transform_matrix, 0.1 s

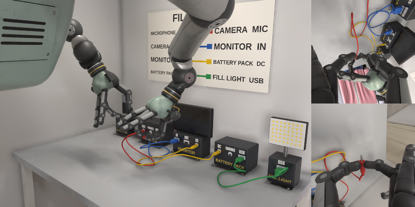R 558 2 114, -40 43 -81, -73 39 57, 4, tips 0 -13 128, 23 89 140, 0 8 130, -23 80 144. L 605 100 182, 16 -52 -84, 88 -32 36, 29, tips 0 24 145, 23 -101 131, 0 -22 147, -23 -101 131. Base. Camera -186 -431 395, 87 45 -20, 46 -89 0
right matrix: -0.557 -0.727 -0.402 0.558 -0.816 0.387 0.430 0.002 -0.157 0.567 -0.809 0.114; gripper: 0.004; thumb: 0.000 -0.013 0.128; index: 0.023 0.089 0.140; middle: 0.000 0.008 0.130; ring: -0.023 0.080 0.144
left matrix: 0.454 0.877 0.156 0.605 0.791 -0.316 -0.523 0.100 -0.410 0.361 -0.838 0.182; gripper: 0.029; thumb: 0.000 0.024 0.145; index: 0.023 -0.101 0.131; middle: 0.000 -0.022 0.147; ring: -0.023 -0.101 0.131
base: 0.000 0.000 0.000

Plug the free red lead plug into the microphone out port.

right matrix: -0.542 -0.712 -0.446 0.570 -0.821 0.334 0.463 -0.007 -0.181 0.617 -0.766 0.125; gripper: 0.000; thumb: 0.000 -0.004 0.123; middle: 0.000 -0.007 0.120; ring: -0.023 0.078 0.145
left matrix: 0.653 0.751 0.100 0.592 0.651 -0.488 -0.582 0.079 -0.388 0.445 -0.807 0.183; index: 0.023 -0.103 0.129; middle: 0.000 -0.023 0.147; ring: -0.023 -0.103 0.129
